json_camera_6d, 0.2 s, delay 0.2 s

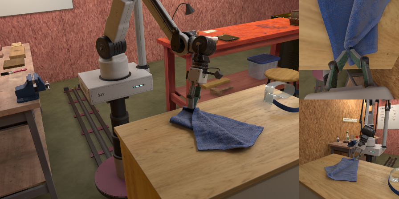R 175 28 1087, -18 98 13, -59 0 -81, 6. Camera 1559, -7 -90 -43
{"arm": {"position": [0.175, 0.028, 1.087], "rotation": [0.791, 0.218, -0.571, -0.585, -0.002, -0.811], "gripper": 0.006}}

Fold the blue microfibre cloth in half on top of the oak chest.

{"arm": {"position": [0.176, 0.035, 1.091], "rotation": [0.791, 0.218, -0.571, -0.585, -0.003, -0.811], "gripper": 0.006}}
